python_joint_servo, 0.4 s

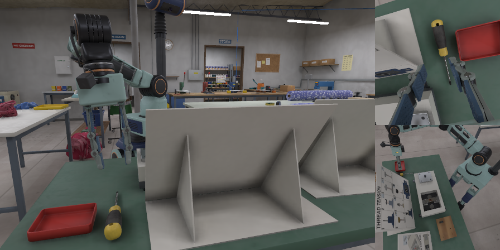R joints 83 69 82 71 -64 82 14, 483 -434 143, 16 3 -99, -45 -89 -10, 47. Torso joints 359. Base. Camera 960 -654 318, -71 68 -20, 69 72 0
arm.servo_j([1.443, 1.206, 1.435, 1.238, -1.119, 1.423, 0.241])
arm.gripper.move(0.047)
torso.move(0.359)
base.move(0.000, 0.000, 0.000)

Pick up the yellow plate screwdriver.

arm.servo_j([1.338, 1.247, 1.389, 1.028, -1.129, 1.434, 0.164])
